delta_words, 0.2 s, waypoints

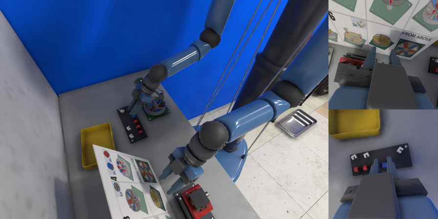R -148 615 521, -56 78 -27, -43 1 90, 22. L 18 556 168, -53 79 -32, -51 1 86, 40. Base. Camera 681, 1 76 65, 100 -1 0

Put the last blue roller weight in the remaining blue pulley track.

R down 11 near 1 ccw 1 tipleft 1 L right 1 up 1 B500500500
